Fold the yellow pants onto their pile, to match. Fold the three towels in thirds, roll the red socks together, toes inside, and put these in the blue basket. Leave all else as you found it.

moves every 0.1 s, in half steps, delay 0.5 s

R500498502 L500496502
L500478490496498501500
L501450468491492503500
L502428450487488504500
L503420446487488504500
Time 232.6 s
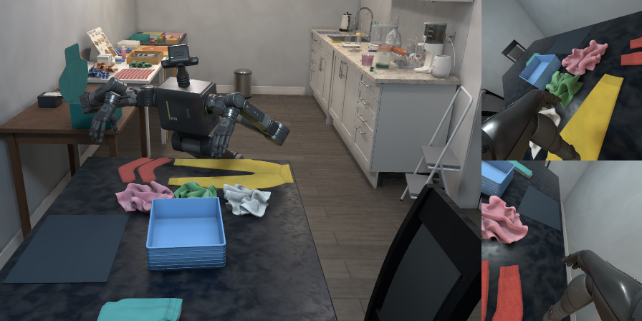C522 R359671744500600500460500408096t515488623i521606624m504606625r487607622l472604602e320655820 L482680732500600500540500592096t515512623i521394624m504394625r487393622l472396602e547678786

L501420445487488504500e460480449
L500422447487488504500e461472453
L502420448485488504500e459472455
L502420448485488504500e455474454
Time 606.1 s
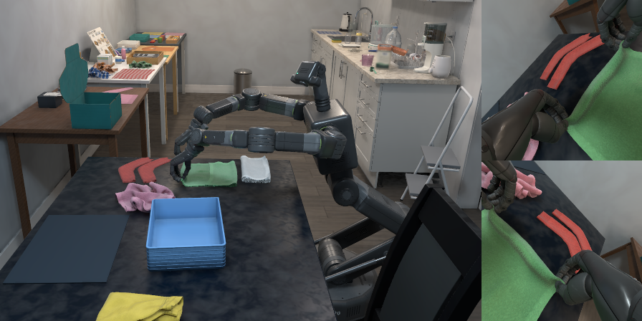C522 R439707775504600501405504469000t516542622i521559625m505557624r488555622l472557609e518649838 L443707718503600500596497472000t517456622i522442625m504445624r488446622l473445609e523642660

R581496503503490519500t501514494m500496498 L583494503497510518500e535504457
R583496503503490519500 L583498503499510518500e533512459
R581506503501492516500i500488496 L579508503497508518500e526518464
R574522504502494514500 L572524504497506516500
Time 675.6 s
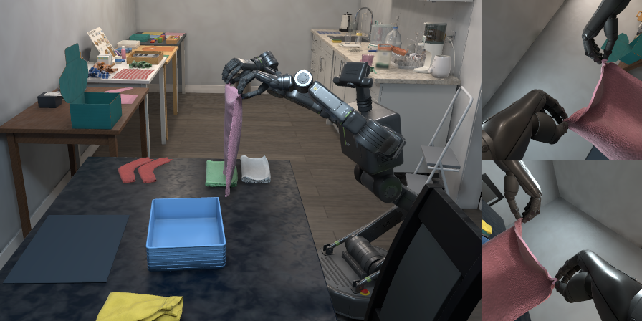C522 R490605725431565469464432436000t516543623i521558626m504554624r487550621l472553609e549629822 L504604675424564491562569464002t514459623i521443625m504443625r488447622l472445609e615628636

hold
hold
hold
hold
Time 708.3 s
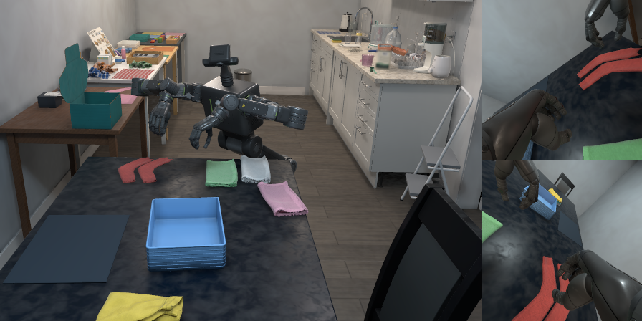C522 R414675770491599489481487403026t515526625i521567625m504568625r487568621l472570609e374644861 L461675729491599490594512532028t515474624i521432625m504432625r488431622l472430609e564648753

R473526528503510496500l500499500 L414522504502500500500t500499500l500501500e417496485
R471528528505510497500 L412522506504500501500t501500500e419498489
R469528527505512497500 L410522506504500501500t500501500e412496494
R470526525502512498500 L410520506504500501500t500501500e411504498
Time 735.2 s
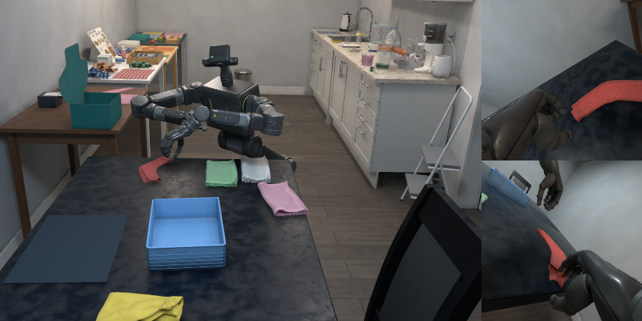C522 R420712799475589461452454425050t515515624i521579625m504580625r487580622l472582609e371672865 L429687734484598494593517531029t515475624i521431625m504431625r488431622l472429609e538653745

R497500495507500493500t500496500i500504500m500504500r500504500l501501500
R495498495507500495500t501496500i500504500m500504500r500504500l501502499
R495498495507500495500t501495500i500504500m500504500r500504500l500504499
R497498495507500497500
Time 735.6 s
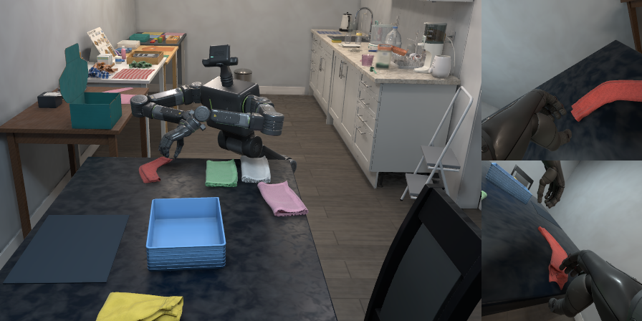C522 R419712797478591466451459423060t515510624i521584625m504584625r487585622l472587609e370670866 L429687734484598494593517531029t515475624i521431625m504431625r488431622l472429609e538653745

Rt500498500
hold
hold
R500498502500500498500
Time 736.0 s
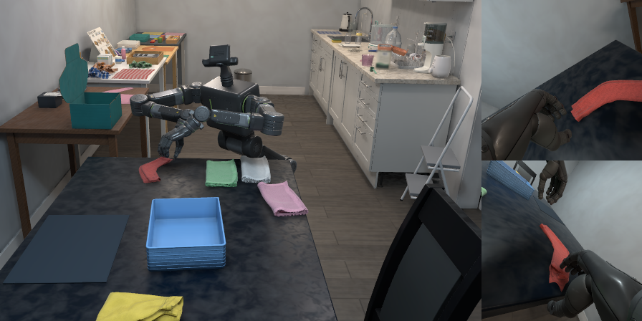C522 R418712796482594471450466421069t515505624i521589625m504589625r487590622l473589609e370669867 L429687734484598494593517531029t515475624i521431625m504431625r488431622l472429609e538653745

R500500502503500496500
R500502502505500497500e500492500
R500504502507500497500
R500502500505500497500t500501500
R500502500505500497500
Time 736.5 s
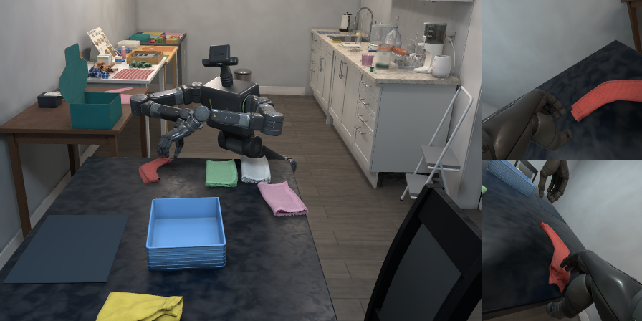C522 R418713796483595473449468420074t515502624i521591625m504591625r487592622l472593608e370669867 L429687734484598494593517531029t515475624i521431625m504431625r488431622l472429609e538653745

R500502500505500497500i500499500r501499500l500499500
R500502502507500497500
R500502502507500495500
R500502500l501499501
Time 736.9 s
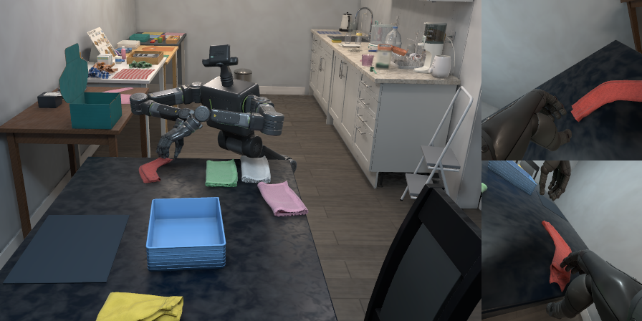C522 R418713796485596477449472419074t515502624i521591625m504591625r487592622l472593608e370668867 L429687734484598494593518531029t515475624i521431625m504431625r488431622l472429609e538653745

R498502500505500497500m500499500l501498501
R500504502505500497500
R500502502505500497500l500501500
hold
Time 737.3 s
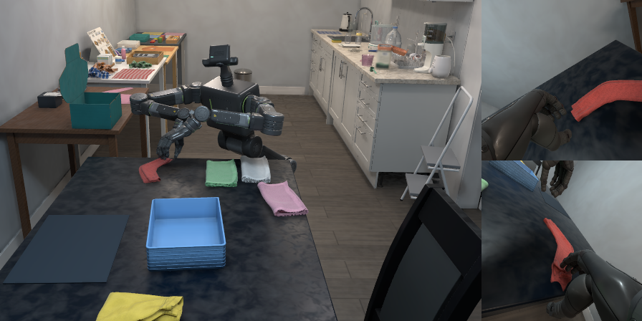C522 R418714796487597480448477418073t515503624i521590625m504591625r488591622l472592608e370668867 L429687734484598494593517531029t515475624i521431625m504431625r488431622l472429609e538653745

hold
R501498504t500503500i500497500m500497500r500497500l500498501
R503498507498500502500t500505500i500496500m500498500r500493500l500494501
R505500509495500503500t500503500r500498500l500498501
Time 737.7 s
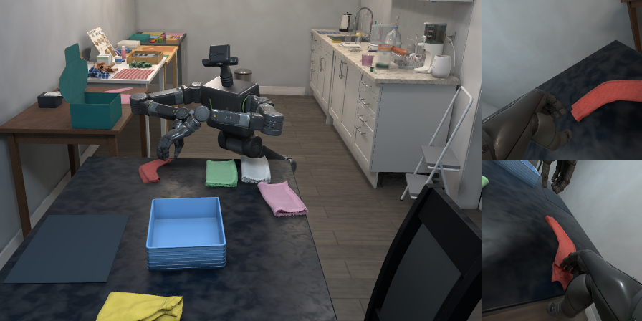C522 R418715795490598484447481417073t515503624i521590625m504591625r488591622l473590609e370668867 L429687734484598494593517531029t515475624i521431625m504431625r488431622l472429609e538653745

R505500509493500503500t500506500i500495500m500495500r500495500l500496500
R505500509495500503500l500498500
R505498509495500503500t500505500i500494500m500495500r500495500l500497500
R505498507495500503500t500504500m500495500l499501499
